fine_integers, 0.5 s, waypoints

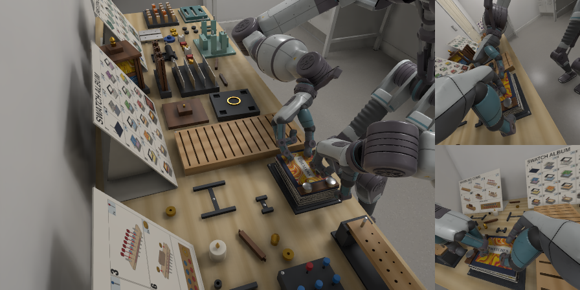R 611 150 71, 13 70 -70, 98 -18 0, 16, tips 24 33 151, 23 84 153, 9 54 88. L 604 262 64, 0 -1 -100, 8 100 -1, 38, tips 21 -17 146, 23 -96 144, 9 -54 92. Base. Camera 1074 590 650, -33 -66 -67, -89 45 -1
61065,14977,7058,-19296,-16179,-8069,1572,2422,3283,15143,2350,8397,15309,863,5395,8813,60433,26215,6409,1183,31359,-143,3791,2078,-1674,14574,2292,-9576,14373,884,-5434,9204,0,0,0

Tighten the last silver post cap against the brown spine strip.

60985,14378,8764,-19348,-16213,-8003,3166,2167,2154,15318,2168,9393,15463,867,5401,8280,60458,26368,8440,1058,31436,-12,3946,2228,-1737,14360,2188,-9985,14588,885,-5431,9220,7,-6,0
